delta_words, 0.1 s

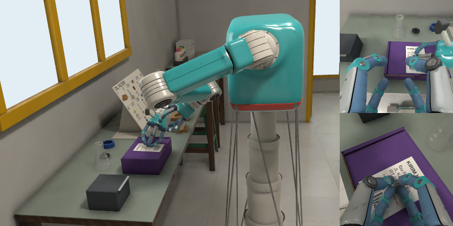R -138 603 1451, -45 72 -53, -21 49 85, 12, tips 0 -13 123, 14 0 123, 0 12 122, -12 0 123. L -55 482 1354, -79 59 15, -28 -58 77, 44, tips 0 29 123, 29 0 123, 0 -28 123, -29 0 123. Base. Camera 685, -3 31 95, 100 8 0

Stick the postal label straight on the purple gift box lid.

R right 1 down 1 away 1 tipaway 0 open 2t500500500i500500500m500502501r499500501 L right 0 open 1t500500500i499500500m500500500r500500500 B500500500
